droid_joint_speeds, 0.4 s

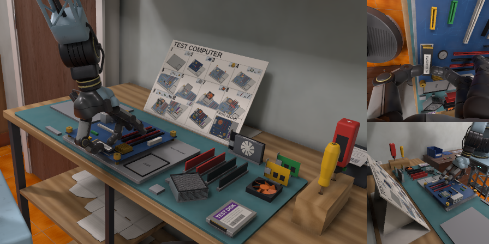R joints -42 13 -7 137 -23 24 44, 459 223 50, 21 -8 -97, 96 22 19, 14, tips 0 -22 158, 30 109 168, 0 15 160, -30 110 168. Torso joints 464. Base. Camera 79 -598 514, 57 72 -39, 80 -59 8

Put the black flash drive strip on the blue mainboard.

[0.00, 0.01, 0.00, 0.00, -0.01, -0.01, 0.01, 1.00, 0.000, 0.000, 0.000, 0.000, 0.000, 0.000, 0.000, 0.000, 0.000, 0.000, 0.000, 0.000, 0.000, 0.000, 0.000, 0.000]
